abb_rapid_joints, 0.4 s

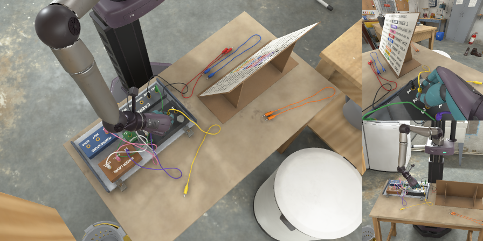R joints 53 74 14 91 44 49 -104, 417 -114 74, -29 51 -81, 86 51 2, 1, tips 14 34 125, 16 56 126, 7 45 63, -10 43 56, -22 42 51. Torso joints 862. Base. Camera 845 -332 1149, -33 21 -92, 63 77 -5
MoveAbsJ [52.8,74.4,13.9,90.7,43.9,48.9,-103.9], vmax, fine, tool0;
g_MoveTo 1.5;
Set_thumb [14.5,33.8,125.0];
Set_index [16.0,55.5,126.3];
Set_middle [6.8,45.0,62.6];
Set_ring [-10.1,43.4,55.6];
Set_little [-22.0,41.5,50.8];
Set_torso [862.0];
Set_base [0.0,0.0,0.0];

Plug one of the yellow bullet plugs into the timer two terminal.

MoveAbsJ [52.8,75.1,13.9,90.1,43.8,48.9,-104.0], vmax, fine, tool0;
g_MoveTo 0.0;
Set_thumb [15.5,45.2,122.0];
Set_index [17.9,44.1,122.5];
Set_middle [6.8,45.0,62.4];
Set_ring [-10.2,43.6,55.4];
Set_little [-21.4,41.7,51.6];
Set_base [0.2,0.2,0.0];
